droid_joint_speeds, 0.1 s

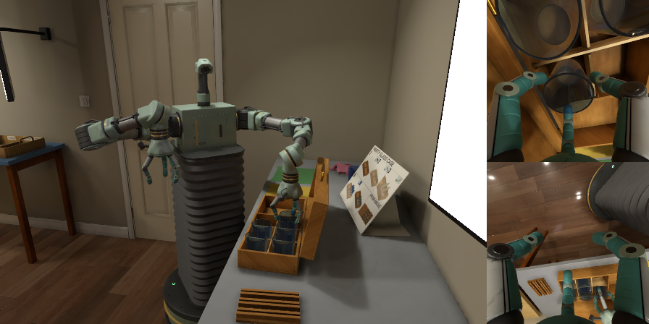R joints 95 60 -73 120 -128 136 92, 400 -300 258, 1 0 -100, -17 99 0, 86, tips 0 -51 146, 44 25 146, -44 26 146. L joints 91 20 -103 69 -113 94 -93, 600 126 89, 0 0 -100, -41 -91 0, 74, tips 0 46 146, 38 -22 146, -38 -22 147. Torso joints 377. Base. Camera 1571 -531 670, -86 41 -29, 43 90 -1

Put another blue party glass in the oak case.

[0.00, 0.00, 0.00, 0.00, 0.00, 0.00, 0.00, 0.39, 0.000, 0.000, 0.000, 0.000, 0.000, 0.000, 0.000, 0.000, 0.000, 0.00, 0.00, 0.00, 0.00, 0.00, 0.00, 0.00, 0.37, 0.000, 0.000, 0.000, 0.016, -0.001, 0.000, -0.005, -0.012, 0.000, 0.000, 0.000, 0.000, 0.00]
